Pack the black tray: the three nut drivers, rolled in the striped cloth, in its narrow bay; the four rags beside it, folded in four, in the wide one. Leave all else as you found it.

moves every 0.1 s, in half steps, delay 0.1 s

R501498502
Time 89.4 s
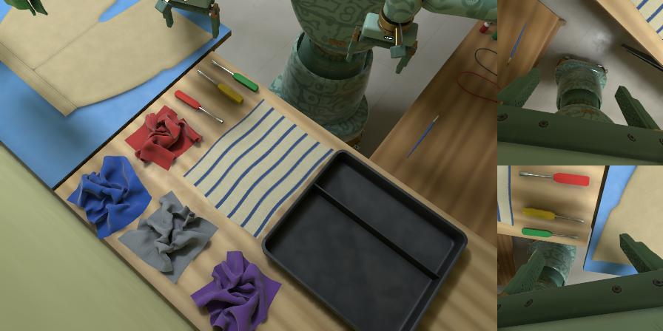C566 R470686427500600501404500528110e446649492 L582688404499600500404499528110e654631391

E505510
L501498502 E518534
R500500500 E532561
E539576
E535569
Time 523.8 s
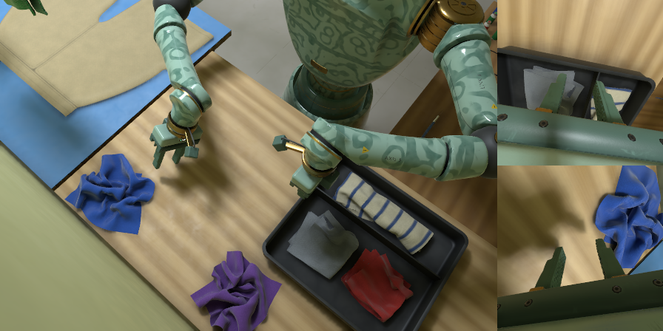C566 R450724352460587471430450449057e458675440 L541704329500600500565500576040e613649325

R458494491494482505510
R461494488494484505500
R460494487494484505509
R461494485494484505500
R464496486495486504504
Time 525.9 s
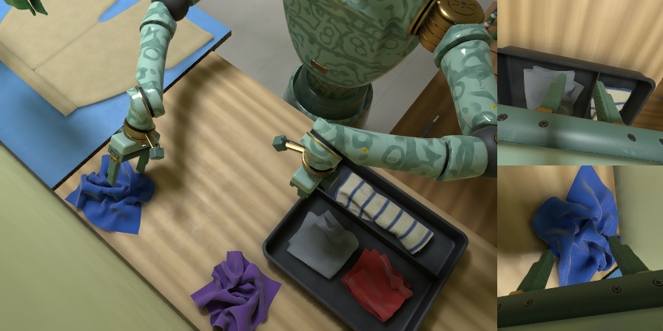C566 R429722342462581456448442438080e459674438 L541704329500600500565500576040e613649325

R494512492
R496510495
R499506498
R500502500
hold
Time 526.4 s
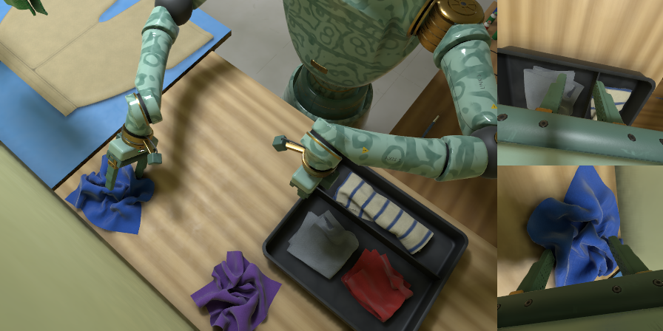C566 R428724340462581455448441438080e460675436 L541704329500600500565500576040e613649325

hold
R500500500
R500502500
R501504502
hold
R500506500
hold
R501504502
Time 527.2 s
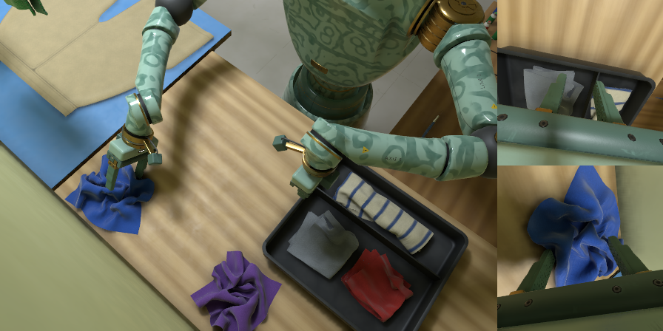C566 R428724340462581456448441438080e461675436 L541704329500600500565500576040e613649325

R505504506
R509504511
R513504515
R517504517
R518504519499500498500
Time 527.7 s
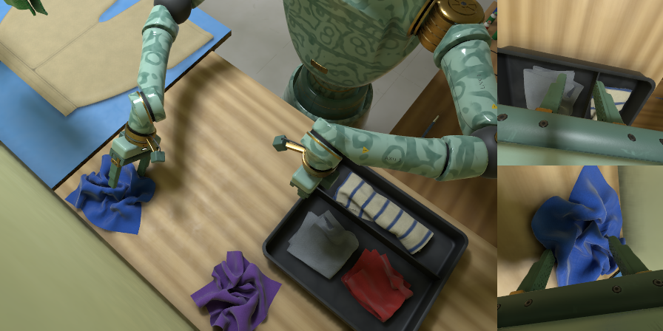C566 R429725342462581455448441438080e459676438 L541704329500600500565500576040e613649325

R520504520
R518504521
R518504519500500500500
R517504517
R517504517
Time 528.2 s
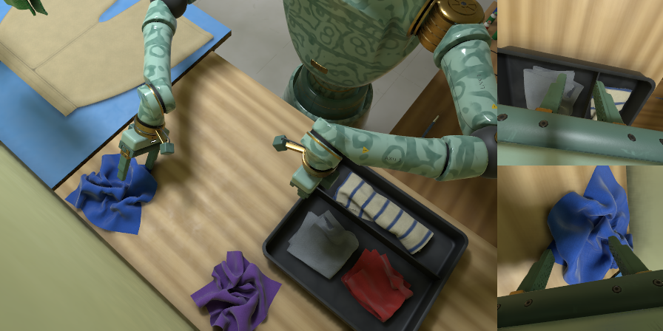C566 R434725347462581455448441438080e456678444 L541704329500600500565500576040e613649325

R512504514
R508506509
hold
hold
hold
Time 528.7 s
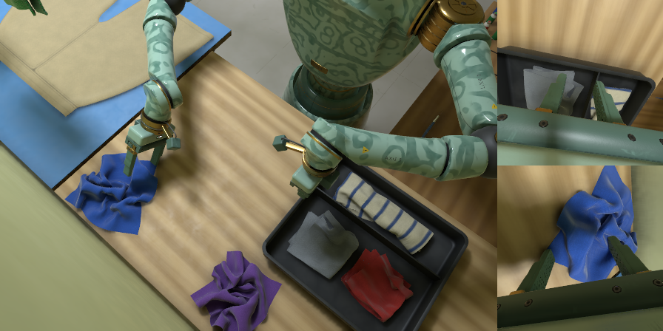C566 R437725350462581455448441438079e455678446 L541704329500600500565500576040e613649325

hold
R500504503
R507504505500504500500
R516504507500510500500
R529504507500516500500
R539504509502522499500
R546506511502526499500
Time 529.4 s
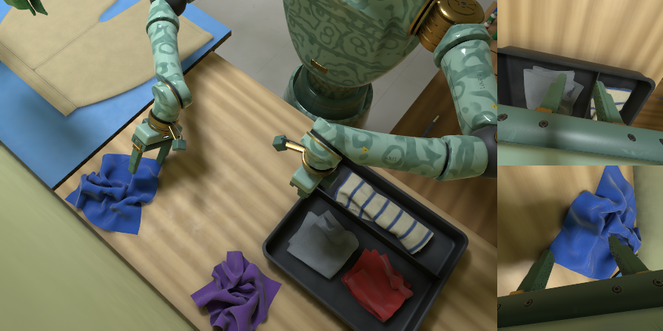C566 R441725351458581458443441443080e455679446 L541704329500600500565500576040e613649325

R546504511502526499500
R546504508502524499500
R546504505500520500500
R548504504500516500500
R548504501500514497500
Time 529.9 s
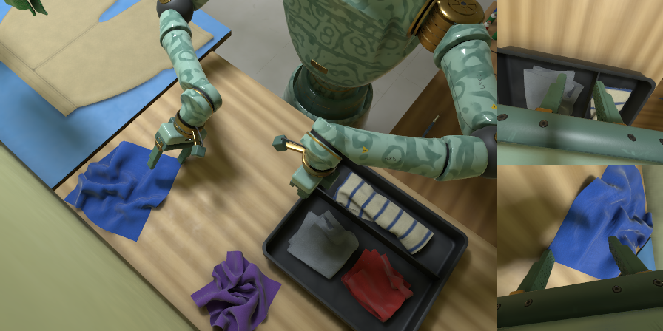C566 R455725353450581469431441457080e461681439 L541704329500600500565500576040e613649325

R548504501500514497500
R548504501500514500500
R550504500500514500500
R548504498500514500500
R547504497500514500500
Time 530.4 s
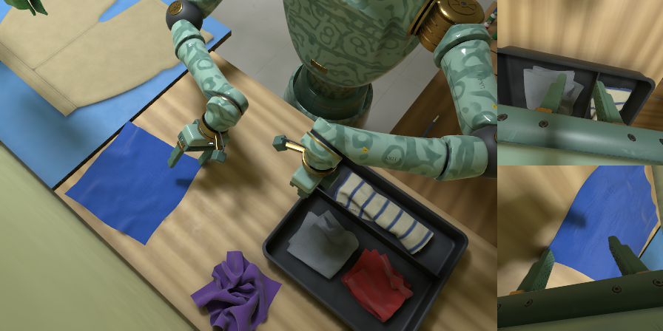C566 R466725352447581475427441466080e466682433 L541704329500600500565500576040e613649325

R547504497502512499500
R547504497502512499500
R547504497500512500500
R549504496500512500500
R549504493500514500500
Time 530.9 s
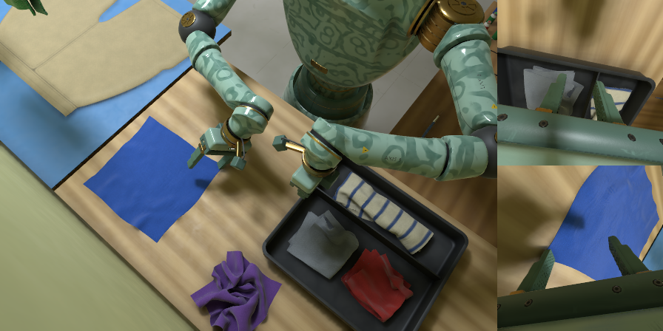C566 R479725351444581481423441475080e474683426 L541704329500600500565500576040e613649325

R546504493502514499500
R543504492502512499500
R533502493500508500500
R525502495500506500500
R516502497
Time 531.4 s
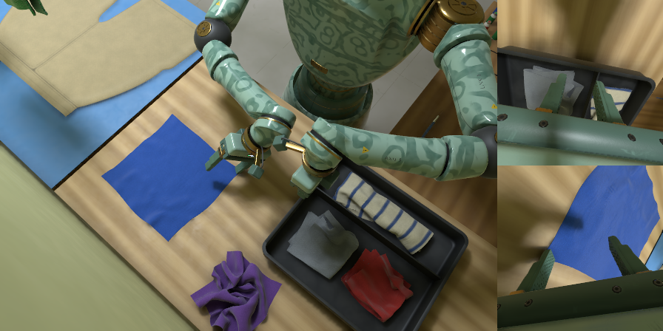C566 R489725349443581487421441482080e484683418 L541704329500600500565500576040e613649325

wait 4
R501504502
R504504502
R511504501
R520504502
R527502504
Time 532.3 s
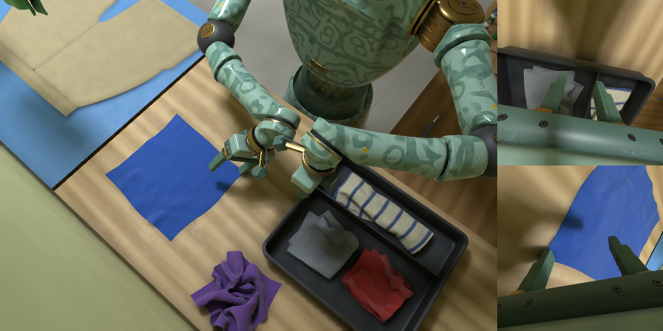C566 R491725348443581488421441483080e487683417 L541704329500600500565500576040e613649325

R528502505
R529504504497502500500
R529504504
R527502504500500500500
R521502503
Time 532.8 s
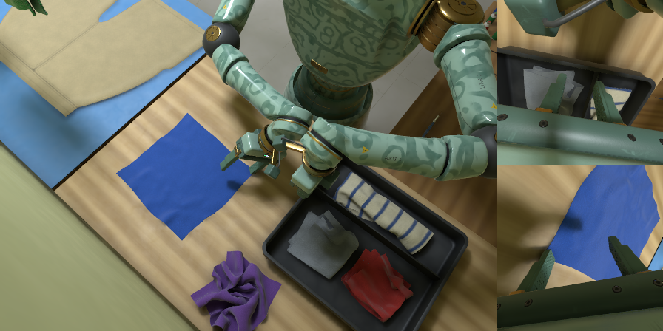C566 R499725349443581487421441484080e491684415 L541704329500600500565500576040e613649325

R515504503
R510504502
hold
hold
R500500503500500500497
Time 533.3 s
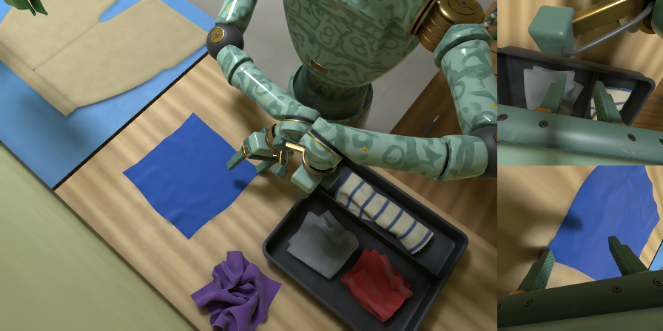C566 R502725349442581487421441484079e492684415 L541704329500600500565500576040e613649325

R496488501500498497500 L497498497
R488474502502496493494e477478501 L492498496
R475472505505488488500 L482498494
R464476510507480481494 L471500490
R449482514508478478500 L461504491
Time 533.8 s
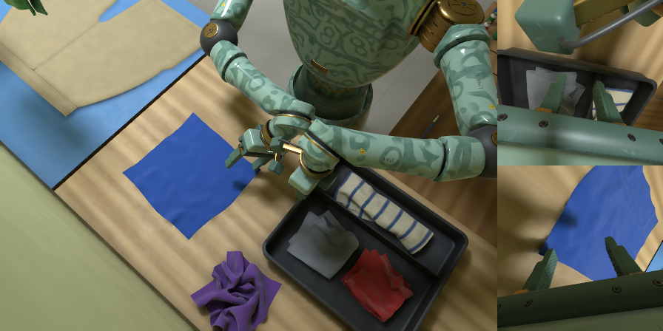C566 R499721350448584487419446479070e487681416 L539704328500600500565500576040e611649325

R442486518507478481495 L455506493500502500500
R441490521507480484500 L452506493
R441494521507480484495 L451506494
R440498522509480482500 L451508497498502501500
R440500522509480482500 L448510500498502501503
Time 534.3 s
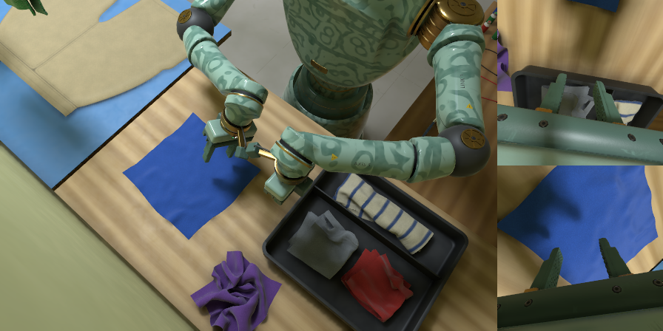C566 R484718355468593485416464458054e472682427 L526705326500600500565499576040e598651327

R440500522508482485500 L446514501500502500500
R440502525510482487495 L444518502
R440504525511482485500 L441520505498502501500
R440504522510482487497 L440524506498502501500
R441506521509484489500 L440526509498502501500
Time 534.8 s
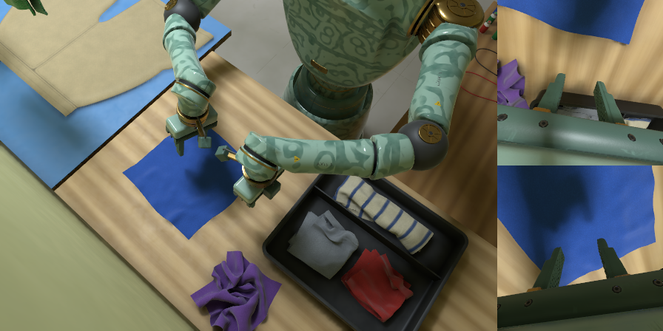C566 R466718362487599491422485439046e463682436 L509711326501600501567499574043e579655333

R446508522511484488500 L441526511498502501500
R450508521509484489500 L444526511498502501500
R456508516506488492500 L451524510498502501500
R468506511505492493500 L464518510
R479502510503494495497 L477512507
